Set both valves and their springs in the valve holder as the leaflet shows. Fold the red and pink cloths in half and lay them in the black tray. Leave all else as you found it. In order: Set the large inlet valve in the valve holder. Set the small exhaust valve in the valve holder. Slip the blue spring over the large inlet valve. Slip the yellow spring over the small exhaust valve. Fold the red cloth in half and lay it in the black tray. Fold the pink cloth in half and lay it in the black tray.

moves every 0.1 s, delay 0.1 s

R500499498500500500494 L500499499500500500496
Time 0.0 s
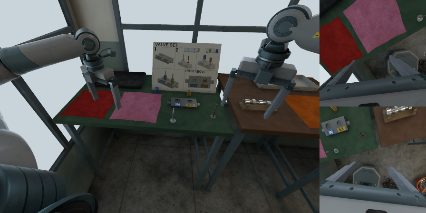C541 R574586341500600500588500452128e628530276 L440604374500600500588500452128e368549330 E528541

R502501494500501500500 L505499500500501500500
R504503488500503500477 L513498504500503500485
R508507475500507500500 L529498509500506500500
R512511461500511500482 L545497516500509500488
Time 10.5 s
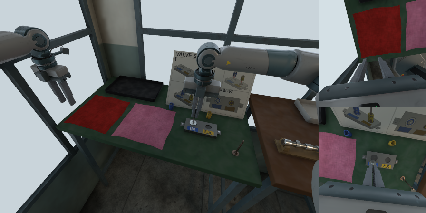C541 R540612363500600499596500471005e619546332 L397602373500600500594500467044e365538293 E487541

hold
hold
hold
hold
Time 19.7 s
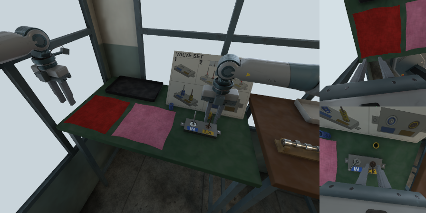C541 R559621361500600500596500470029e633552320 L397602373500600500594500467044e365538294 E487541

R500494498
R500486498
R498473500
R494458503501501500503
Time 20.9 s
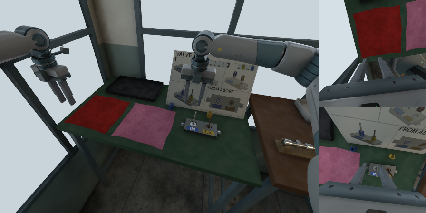C541 R537608380500600499595500470049e613544336 L397602373500600500594500467044e365538293 E487541

R452525540
R457525536
R465521529
R475515521
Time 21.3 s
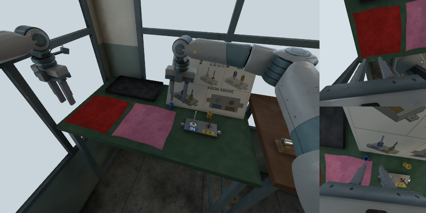C541 R522615393500600499595500470049e595547345 L397602373500600500594500467044e365537293 E487541

R485509513
hold
hold
R500500500
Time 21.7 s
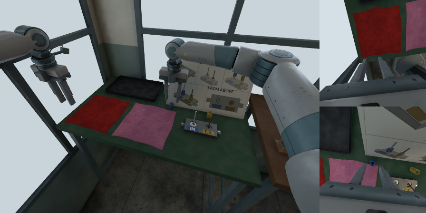C541 R517618397500600500595500470049e587550348 L397602373500600500594500467044e365537293 E487541

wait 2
R501506500
R501513500
R501524501
R501529501
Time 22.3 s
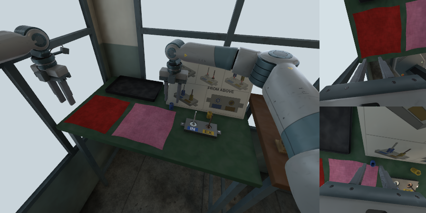C541 R517619398500600500595500470049e587551348 L397602373500600500594500467044e365537293 E487541

R501527501
R500521501
R500512500
hold
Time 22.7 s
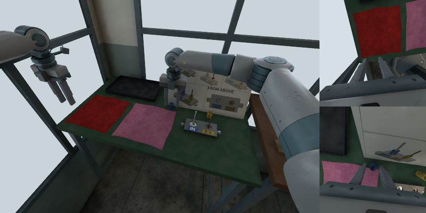C541 R517629398500600500595500470049e586555348 L397602373500600500594500467044e365537293 E487541

hold
R500499499500500500460
R500499499500500500460
R500499499500500500460
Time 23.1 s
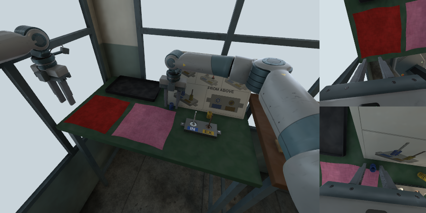C541 R517630398500600500595500470042e586556348 L397602373500600500594500467044e365537293 E487541

R501499499500500500490
R501498499500500500490
R501492499500500500490
R502484497
R508471489e509482497
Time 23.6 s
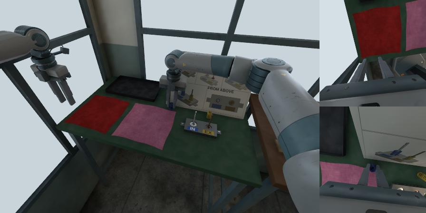C541 R517630398500600500595500470022e586556348 L397602373500600500594500467044e365537293 E487541

R515462480e520477493
R523457470e530475489
R528457463e535478486
R532458459e539482483
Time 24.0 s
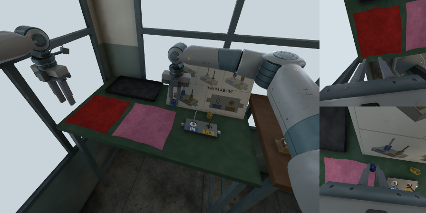C541 R520622395500600501595500470022e592550346 L397602373500600500594500467044e365538293 E487541

R533459457e540484481
R534461456e538484480
R534466456
R532474458
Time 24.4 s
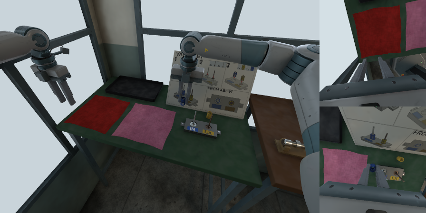C541 R529609383500600501595501470022e606544340 L397602373500600500594500467044e365538293 E487541

R529484462
R523492470
R516497479
R508499488 L500499499
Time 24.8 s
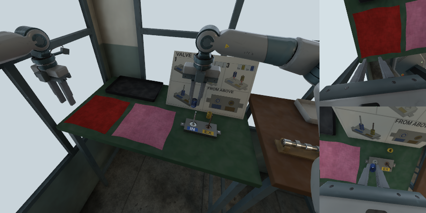C541 R540601369500600501595501470022e617541333 L397602373500600500594500467044e365538293 E487541

hold
R501499497
hold
hold
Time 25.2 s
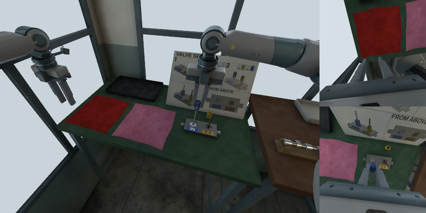C541 R542601366500600500595500470022e619542331 L397602373500600500594500467044e365538293 E487541

R500504498
R500512498
R500525498
R500536498
R500545498e499521503
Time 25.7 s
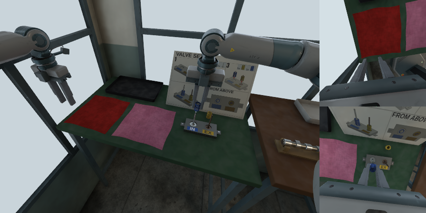C541 R542604366500600500595500470022e620543332 L397602373500600500594500467044e365538293 E487541

R500548498e498519503
R500545499e499518502
R500539499e499518502
R500528499
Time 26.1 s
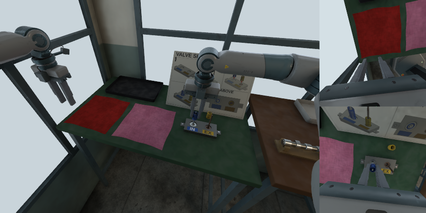C541 R542617366500600500595500470022e620549332 L397602373500600500594500467044e365538293 E487541

R500519499
R500510499
hold
hold
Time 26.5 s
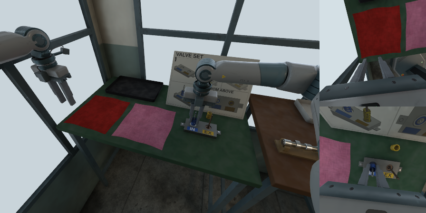C541 R542627366500600500595500470022e620553332 L397602373500600500594500467044e365538293 E487541

hold
R500499499500500500522
hold
hold
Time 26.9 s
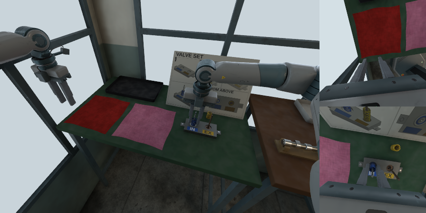C541 R542628366500600500595500470026e620554332 L397602373500600500594500467044e365538293 E487541

hold
R500498499
R500490499
R500479499
R500460499
R502446500500500500504
